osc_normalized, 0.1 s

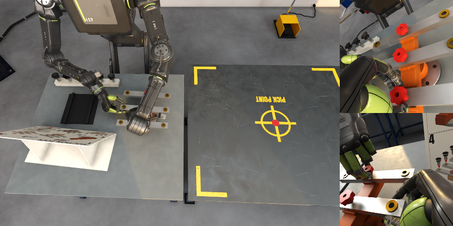R 430 106 81, 2 84 -54, 100 -3 -1, 13, tips 17 26 124, 17 64 125, 6 45 63, -10 43 56, -22 42 51. L 517 209 106, 1 -2 -100, 93 37 0, 27, tips 16 -26 124, 24 -67 125, 6 -68 124, -10 -42 56, -22 -42 51. Base. Camera 897 385 965, -45 -4 -89, -5 100 -3

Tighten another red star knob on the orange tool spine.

[0.000, 0.000, 0.000, 0.000, 0.000, 0.000, 0.99, 0.000, 0.000, 0.000, 0.000, 0.000, 0.000, 0.000, 0.000, 0.000, 0.000, 0.000, 0.000, 0.000, 0.000, 0.000, -0.007, 0.000, 0.002, 0.003, 0.000, 0.066, 0.32, -0.003, 0.018, 0.001, 0.001, -0.013, 0.001, 0.000, -0.013, 0.000, 0.000, 0.000, 0.000, 0.000, 0.000, 0.000, 0.000, 0.000, 0.000]
